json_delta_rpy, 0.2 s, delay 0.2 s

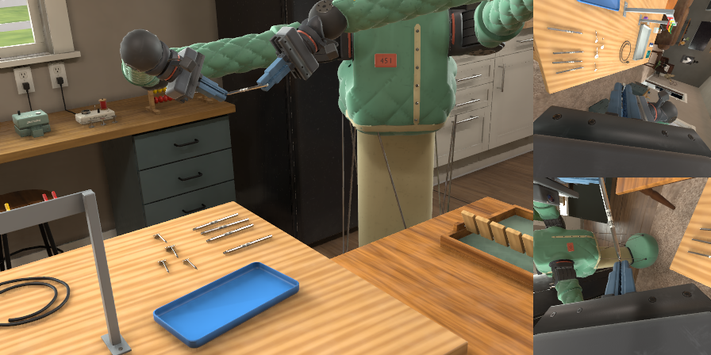R 693 -438 1097, -46 66 -59, 68 -16 -72, 2. L 749 -322 1133, 55 -63 -55, 33 -44 84, 5. Camera 2005 -105 1402, -92 -17 -36, -15 99 -6

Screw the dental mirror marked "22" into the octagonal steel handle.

{"right": {"position": {"x": -0.8, "y": 0.5, "z": 0.5}, "rotation": {"roll": 0.1, "pitch": 0.2, "yaw": -0.2}, "grip": 0.12}, "left": {"position": {"x": -0.6, "y": -0.2, "z": 0.4}, "grip": 0.00}}
